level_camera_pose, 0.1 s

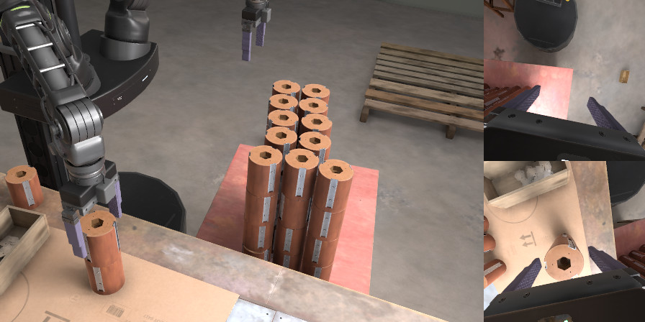R -259 728 701, 0 100 0, 37 0 93, 110. L 64 678 1468, 0 100 0, 37 0 93, 110. Camera 1101, 3 61 79, 100 -4 0
R435682425500600500537500593110 L516669617500600500537500593110

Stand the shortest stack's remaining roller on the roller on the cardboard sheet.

R435671425500600500537500593110
